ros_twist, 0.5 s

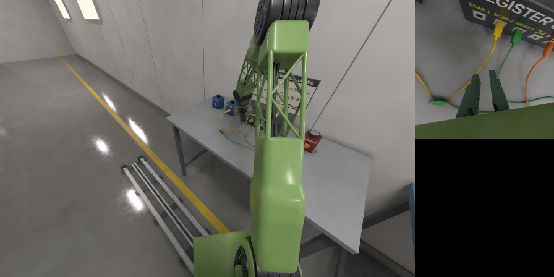R 818 -174 75, 13 -23 -96, -36 -92 17, 20. Base. Head -7 41. Camera 24 184 654, 75 -9 -66, -12 -99 0

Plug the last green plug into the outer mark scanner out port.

twist: {linear: {x: -0.005, y: 0.092, z: -0.004}, angular: {x: 0.38, y: 0.16, z: 0.53}}
gripper: {position: 0.020}
cmd_vel: {linear: {x: 0.000, y: 0.000}, angular: {z: 0.000}}
head: {pan: 0.00, tilt: 0.00}
